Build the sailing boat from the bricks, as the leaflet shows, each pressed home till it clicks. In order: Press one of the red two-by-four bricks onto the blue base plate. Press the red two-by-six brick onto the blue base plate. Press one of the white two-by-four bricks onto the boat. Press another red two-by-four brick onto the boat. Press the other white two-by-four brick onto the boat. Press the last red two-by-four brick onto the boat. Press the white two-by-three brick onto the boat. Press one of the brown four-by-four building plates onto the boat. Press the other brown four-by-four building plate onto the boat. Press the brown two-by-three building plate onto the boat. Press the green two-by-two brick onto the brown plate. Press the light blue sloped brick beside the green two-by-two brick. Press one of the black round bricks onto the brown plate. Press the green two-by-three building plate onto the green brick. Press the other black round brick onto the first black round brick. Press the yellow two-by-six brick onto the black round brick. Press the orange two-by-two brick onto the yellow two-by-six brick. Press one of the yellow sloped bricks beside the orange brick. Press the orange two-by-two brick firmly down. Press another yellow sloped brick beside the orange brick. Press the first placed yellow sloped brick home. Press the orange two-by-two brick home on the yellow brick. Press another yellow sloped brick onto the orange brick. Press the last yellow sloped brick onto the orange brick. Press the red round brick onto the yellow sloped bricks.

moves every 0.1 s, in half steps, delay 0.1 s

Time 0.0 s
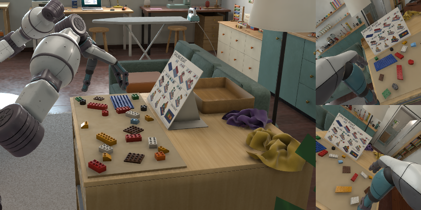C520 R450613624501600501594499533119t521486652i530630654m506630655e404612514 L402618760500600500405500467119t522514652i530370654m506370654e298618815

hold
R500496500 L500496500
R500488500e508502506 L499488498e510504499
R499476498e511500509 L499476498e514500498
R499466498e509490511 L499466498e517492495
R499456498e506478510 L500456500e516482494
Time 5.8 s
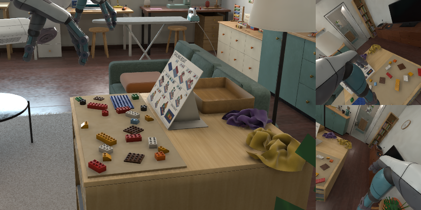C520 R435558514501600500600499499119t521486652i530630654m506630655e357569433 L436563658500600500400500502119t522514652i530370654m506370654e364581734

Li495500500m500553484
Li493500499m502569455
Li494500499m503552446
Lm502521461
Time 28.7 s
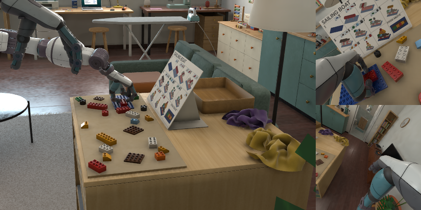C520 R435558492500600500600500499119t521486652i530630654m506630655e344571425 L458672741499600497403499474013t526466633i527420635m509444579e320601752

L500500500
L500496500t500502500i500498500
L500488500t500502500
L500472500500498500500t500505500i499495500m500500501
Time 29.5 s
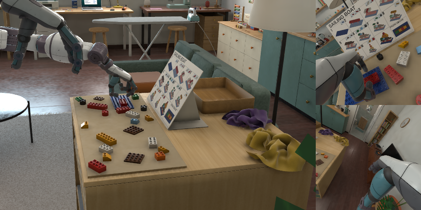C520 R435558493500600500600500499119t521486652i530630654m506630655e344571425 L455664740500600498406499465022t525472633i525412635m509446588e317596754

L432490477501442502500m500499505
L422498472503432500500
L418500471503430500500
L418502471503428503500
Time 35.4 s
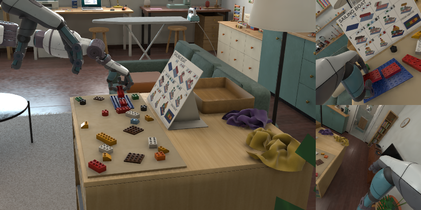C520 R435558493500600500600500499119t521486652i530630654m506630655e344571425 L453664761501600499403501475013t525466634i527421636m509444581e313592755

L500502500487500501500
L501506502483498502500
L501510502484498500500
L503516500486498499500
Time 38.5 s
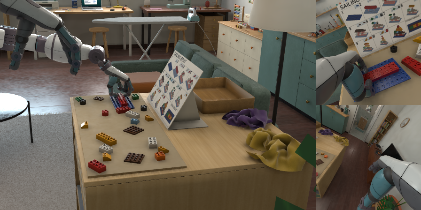C520 R434558491500600500600500499119t521486652i530630654m506630655e344571425 L453673760502598481405496470013t526466632i526420635m509444579e315598754

hold
L497538505
L498530504
L498524504
L498522504
hold
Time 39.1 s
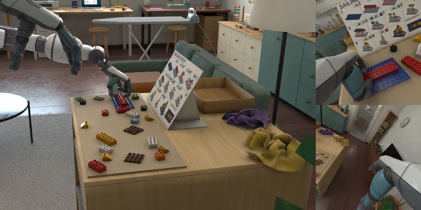C520 R434559492500600500600500499119t521486652i530630654m506630655e344571425 L453673760502598481405496470013t526466632i526419635m509444579e315597754

hold
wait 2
L497516503t500490497i502511496
L498512501t500499500i500501500
L498508501t500501500i500499500
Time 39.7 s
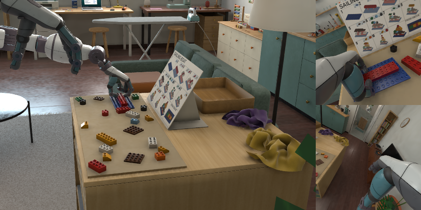C520 R434558492500600500600500499119t521486652i530630654m506630655e344571425 L453673760502598481405496470013t526466633i526419635m509444579e315597754

L500504500
L500496500t500502500i500499500
L500488500t500502500i500499500
L500480500508502501500t500504500i500497500
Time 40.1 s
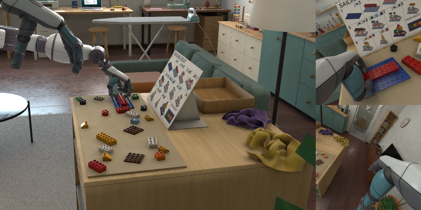C520 R435558493500600500600500499119t521486652i530630654m506630655e344571425 L453673760501598481405495470016t526467632i526418636m509444579e315597754

L500476500518504500500t499502501i499496500m500501503
L500480497527506500500m500501507
L500488497528506502500i500499500m500502509
L502496499521504503500t499499500m500501509
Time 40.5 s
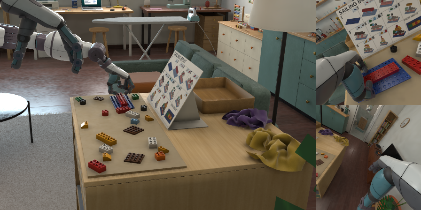C520 R435558493500600500600500499119t521486652i530630654m506630655e344571425 L453669761501600494404499472019t525470633i525414636m509446584e314594754

L501498502m499500506
Lm499499504
Lm500499502
hold
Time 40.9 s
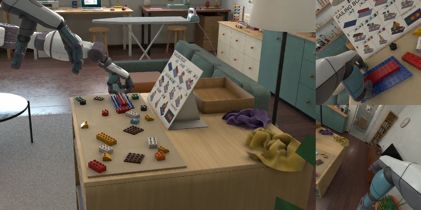C520 R435558493500600500600500499119t521486652i530630654m506630655e344571425 L453668761500600500404500473019t524469633i525414636m508446592e315594754

Lt500497500i500504500m500500501
L500502500t500494500i501507500
L500504500t500491500
L500506500t500492500i501505500
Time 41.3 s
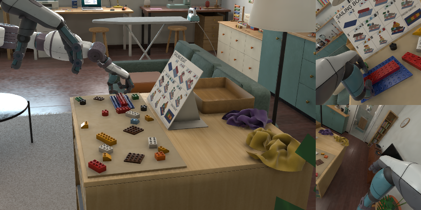C520 R435558493500600500600500499119t521486652i530630654m506630655e344571425 L453668761500600500404500473010t524464633i526420636m508446593e315595754

Lt500503499i500502499
L500504500t500499498i501507497m500500497
L500506500t500503500i500503500m500499500
L500512500t500498501m500500501
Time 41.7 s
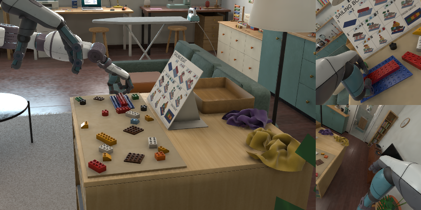C520 R435558493500600500600500499119t521486652i530630654m506630655e344571425 L453669761500600500404500473005t524462632i527426634m508446591e315595754

L498518501t500497501
L498522501t500495498i501505498m500500499
L497528503t501490496i502510495m500501496
L494536502500502500500i502511495
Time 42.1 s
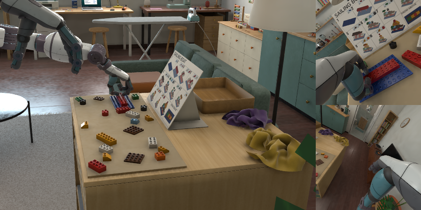C520 R434558492500600500600500499119t521486652i530630654m506630655e344571425 L453671761500600500404500473000t524456630i527426634m508446591e315596754

L493540501t500499501i500506499m500500496
L490544501t500505503i500503500m500500496
L490546501i500502501m500500496
Lt500506504m500500496
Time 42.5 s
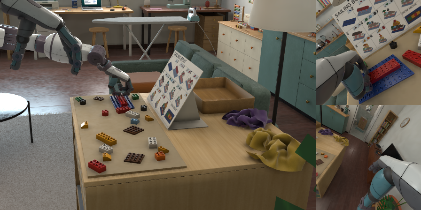C520 R434558492500600500600500499119t521486652i530630654m506630655e344571425 L454672762502600500404502473000t525452627i527427632m508446586e315596754

L492538499i500502502m500500496
L492524497m500500496
L495512497m500499497e497488503
L496500495500500503500e500488503
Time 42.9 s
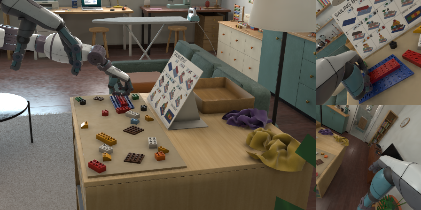C520 R435559492500600500600500499119t521486652i530630654m506630655e344571425 L454672762501600500404501473000t525454629i527427633m508446581e315596754

L496496495t500505504i500501501
Lt500505503m500500501
Li500501500m500500503
Lt499501501i500502500m500500504
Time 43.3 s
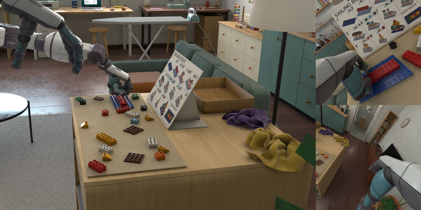C520 R435558493500600500600500499119t521486652i530630654m506630655e344571425 L453671761500600500404500473002t525458632i527427635m508445582e315595754

Lm500500505
L500502500t499501501m500500504
L497496500t500501501m500500504
L496490498m500500503
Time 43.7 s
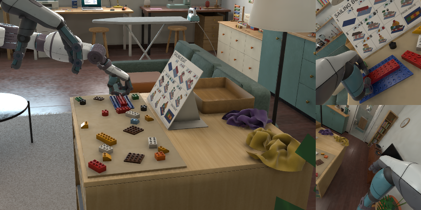C520 R435558493500600500600500499119t521486652i530630654m506630655e344571425 L453671761500600500404500473002t524459632i527427635m508445587e315594754

L496494498m500500503
L499506498i499497500m500501504
L498520501m500500503
Li500497500m500500503
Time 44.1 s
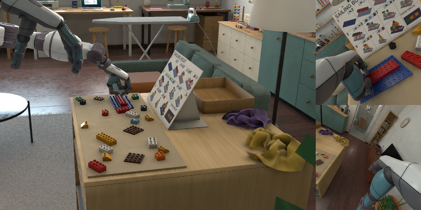C520 R434558492500600500600500499119t521486652i530630654m506630655e344571425 L453670761500600500404500473002t524459633i527427634m508446592e314594755

L498512501i499497502
R501500502 L501502502500500500500t500500501i499497503
Li499496503
hold
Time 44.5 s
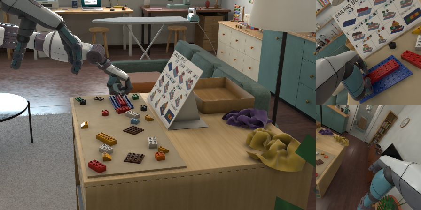C520 R435558492500600500600500499119t521486652i530630654m506630655e344571425 L453670761501600500404500473003t524459633i526425636m508446593e314594755

Li500499500
Li500501499
L500500500
L500496500500498500500
L499496498
L499502498501498502500
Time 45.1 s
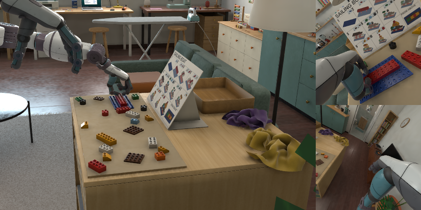C520 R435558493500600500600500499119t521486652i530630654m506630655e344571425 L453670761500600500404500472003t524459634i526424635m508446593e314594755

L497512500
L498522501
L497530503
L497540505
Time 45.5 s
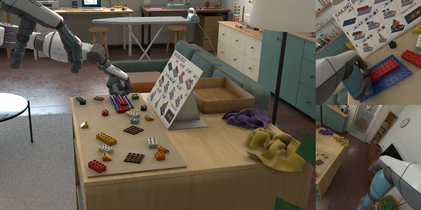C520 R434558492500600500600500499119t521486652i530630654m506630655e344571425 L452671761500600501404500472002t524458631i526424635m508446593e314594755

L495548507
L495554507
L495558507i500501502
hold
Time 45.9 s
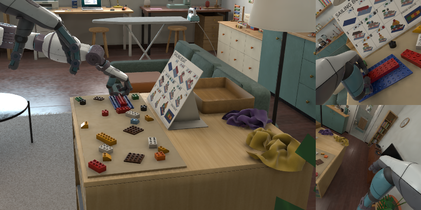C520 R434558491500600500600500499119t521486652i530630654m506630655e344571425 L452672761501600501404502472002t524457629i527423634m508446593e314595754

L497550505t500503506
L498536504i500502503
L501522502t500504507
L503510500t500505508i500503503
L503502500
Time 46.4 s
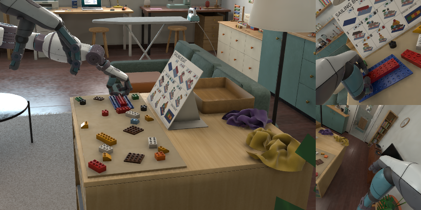C520 R434558492500600500600500499119t521486652i530630654m506630655e344571425 L452671761500600500404500472001t524457631i527424636m508446593e314595755

Lt500506507
L500506500i500501499
Li500499498
Lt500506503
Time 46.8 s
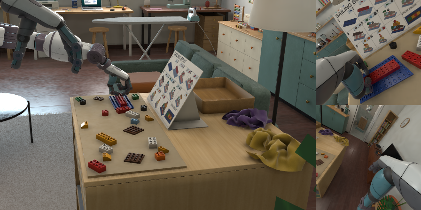C520 R434558492500600500600500499119t521486652i530630654m506630655e344571425 L453670761500600500404500472001t524458635i527426637m508446593e314594755

Lt500504502i500501499
L499508496500498500500t500507502i499498500
L502502490t500512502i499494500
L509484471500492500500t501516502i499491500
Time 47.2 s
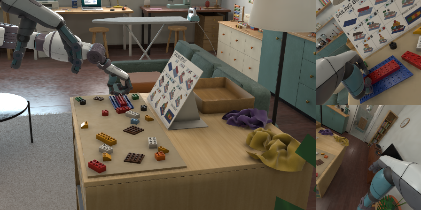C520 R434558492500600500600500499119t521486652i530630654m506630655e344571425 L453670761500600500404500471003t524459635i526425636m508446593e314594755

L518466444500484500500t501518500i499490499
L528452414500476500500t500508498i499489500
L535458392500468500500t499505499i498489502
L544472377500464500500t498504506i498489508e567552470
